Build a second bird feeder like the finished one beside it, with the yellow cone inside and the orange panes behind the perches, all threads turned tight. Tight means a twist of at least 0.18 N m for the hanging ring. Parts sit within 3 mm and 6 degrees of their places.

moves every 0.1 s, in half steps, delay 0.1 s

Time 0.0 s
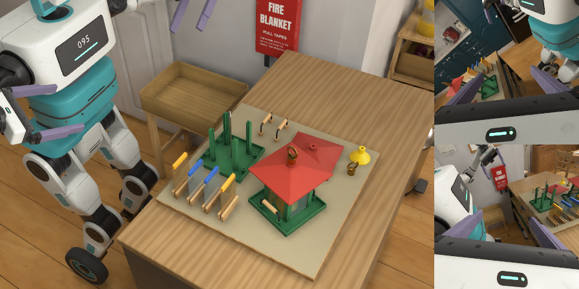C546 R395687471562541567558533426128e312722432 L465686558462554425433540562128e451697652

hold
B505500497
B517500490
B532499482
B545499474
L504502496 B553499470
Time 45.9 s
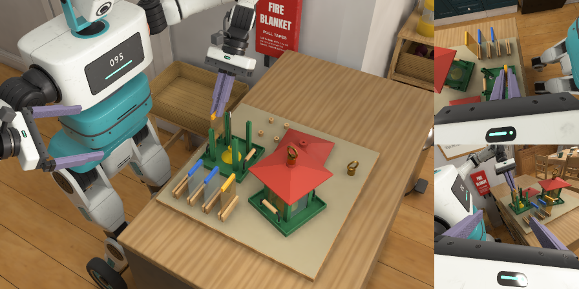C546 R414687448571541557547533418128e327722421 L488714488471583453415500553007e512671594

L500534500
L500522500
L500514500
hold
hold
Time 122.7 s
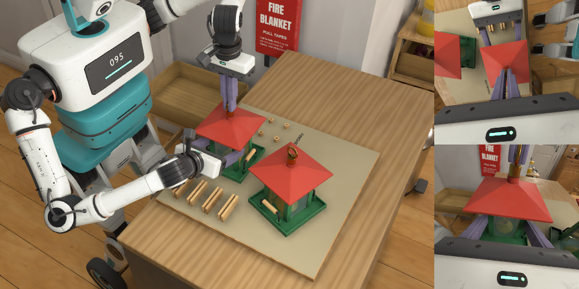C546 R495734480548544576585500447089e393731420 L498703484500600500429500570005e507645558

L500500500500606500500
L500500500500608500500
L500500500500608500500e506514495
L500500500500606500500
L500500500500606500500
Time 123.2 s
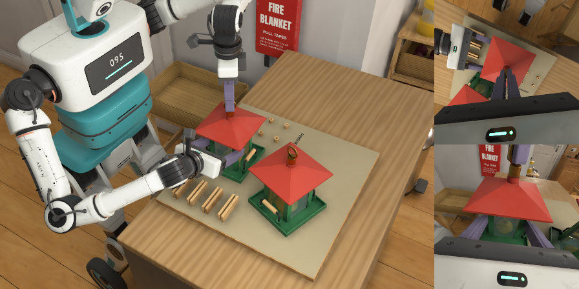C546 R495734480548544576585500447089e393731420 L498703485500600500521500598005e510651557

L500500500500608500500
L500500500500608500500e504512496
L500500500500606500500
L500500500500594500500
L500500500500576500500
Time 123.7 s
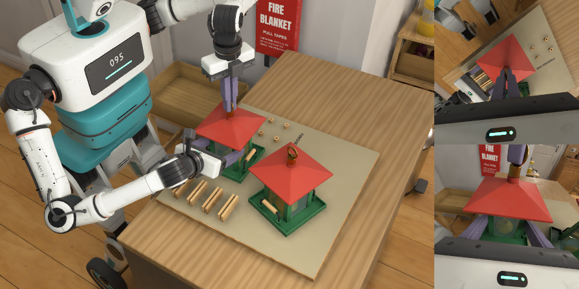C546 R495734480548544576585500447089e393731420 L498703485500600500594500535005e511655556

L500500500500544500500
L500500500500516500500
hold
hold
L500500500500500500540
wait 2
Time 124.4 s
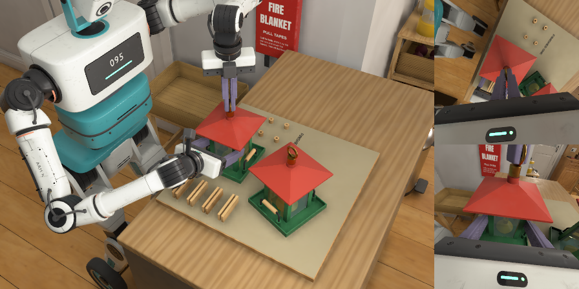C546 R495734480548544576585500447089e393731420 L498703485500600500600500508005e511656556

hold
hold
hold
L500500500500494500500
L500500500500468500500
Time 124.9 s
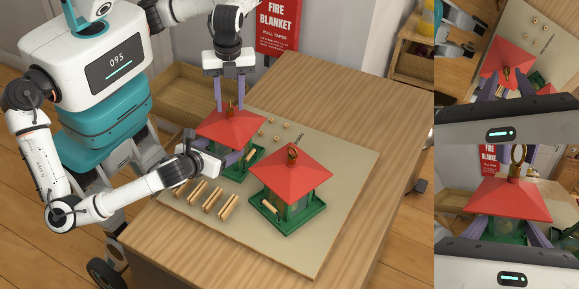C546 R495734480548544576585500447089e393731420 L498703484500600500600500510045e511656556

L500500500500438500500
L500500500500414500500e494482505
L500500500500400500500
L500500500500394500500
L500500500500392500500
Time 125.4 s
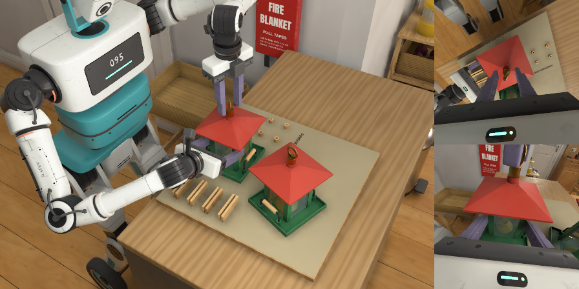C546 R495734480548544576585500447089e393731420 L498703485500600500562500578045e510652557

L500500500500392500500e494482505
L500500500500394500500
L500500500500394500500e493478507
L500500500498394500500
L500498500498392500500
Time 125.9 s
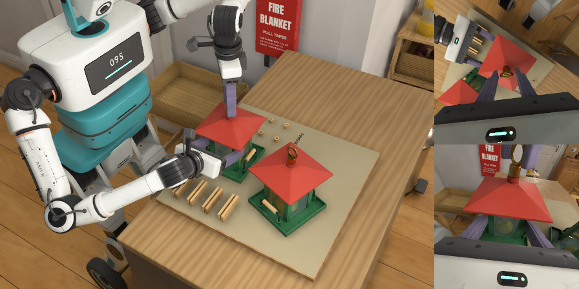C546 R495734480548544576585500447089e393731420 L498703484500600500467500594045e508647558

L500498500500392502500
L500500498500394502500e488478503
L500500500500394500500
L500500500500392500500
L500500500500392500500
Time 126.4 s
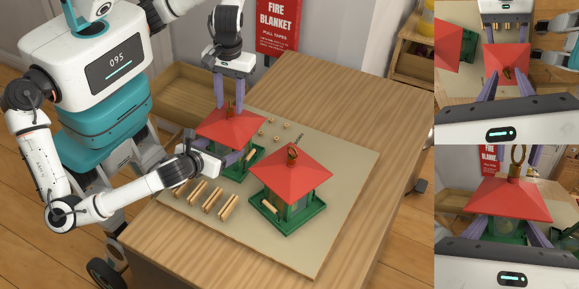C546 R495734480548544576585500447089e393731420 L498703484500600500402500522045e506642559

L500500500500394500500e486474503
L500500500500394500500
L500500500500392500500
L500500500500392500500
L500500500500394500500e480472500
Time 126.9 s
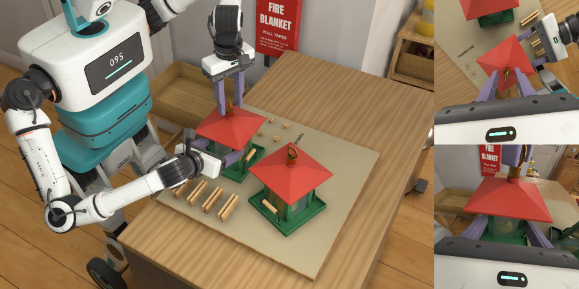C546 R495734480548544576585500447089e393731420 L498703484500600500430499428045e502636560

L500500500500394500500
L500498500500394500500
L500500500500394500500
L500500500500392500500
L500500500502392500500e471470495
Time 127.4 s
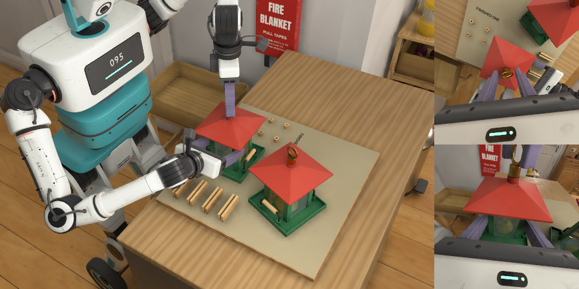C546 R495734480548544576585500447089e393731420 L498703484500600499523499403045e497629559

L500500500502394500500
L500500500500396500500
L500500500500406500500
L500500500500424500500
L500500500500456500500
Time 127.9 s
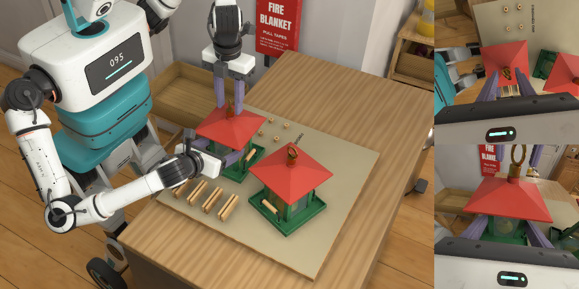C546 R495734480548544576585500447089e393731420 L498703484500600500591500458045e490622558

hold
L500500500500498500500
L500500500500500500460
L500500500500500500460
L500500500500502500460
hold
L500500500500500500500
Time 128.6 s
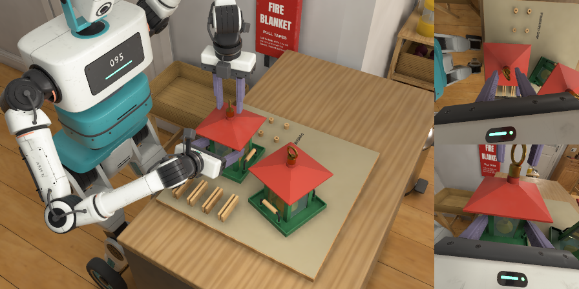C546 R495734480548544576585500447089e393731420 L498703484500600500593500464045e489622558

L500500500500500500473
hold
hold
L500500500500504500500
L500500500500530500500
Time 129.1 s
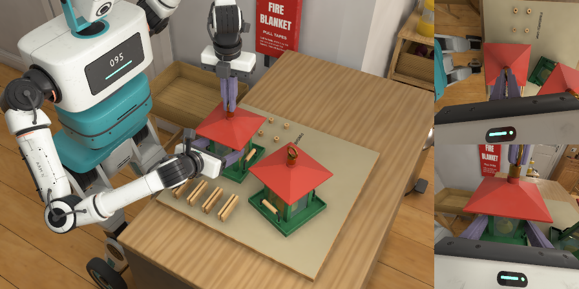C546 R495734480548544576585500447089e393731420 L498703484500600500593500463005e489622558

L500500500500562500500
L500500500500586500500e523518506
L500500500500600500500
L500500500500606500500
L500500500500608500500
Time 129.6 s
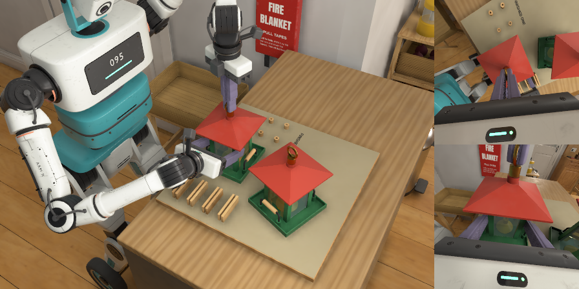C546 R495734480548544576585500447089e393731420 L498703484500600500556500417005e494626559

L500500500500608500500
L500500500500606500500e518524502
L500500500500606500500
L500500500500606500500
L500500500500608500500
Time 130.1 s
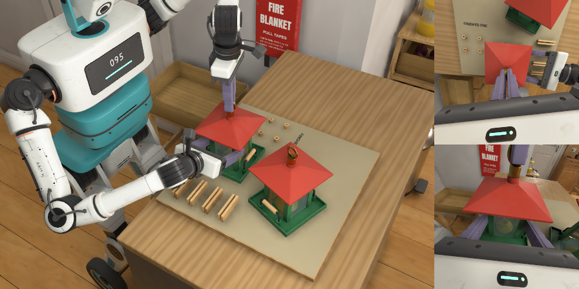C546 R495734480548544576585500447089e393731420 L498703485500600500450500413005e501635559

L500500500500608500500e514520499
L500500500500608500500
L500500500500606500500
L500500500500606500500
L500500500500608500500e510518497
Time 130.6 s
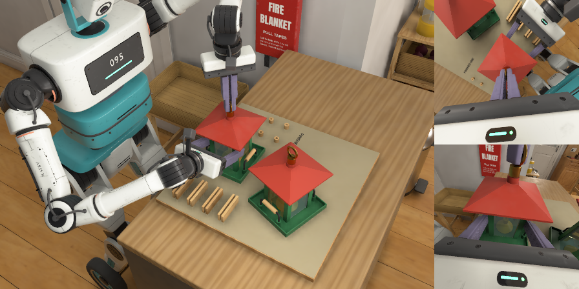C546 R495734480548544576585500447089e393731420 L498703485500600500400500496005e506642559

L500500500500608500500
L500500500500608500500
L500500500500606500500
L500500500500606500500
L500500500500608500500e508518495
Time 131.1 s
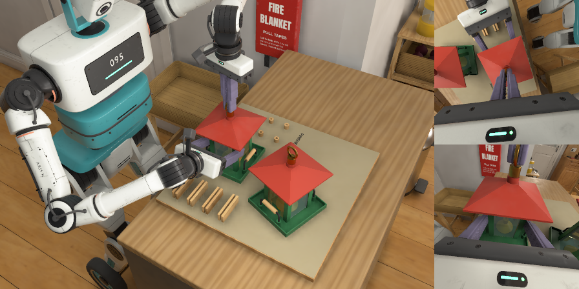C546 R495734480548544576585500447089e393731420 L498704485500600500444500583005e508648558

L500500500500608500500
L500500500500606500500
L500500500500608500500e506514495
L500500500500608500500
L500500500500608500500
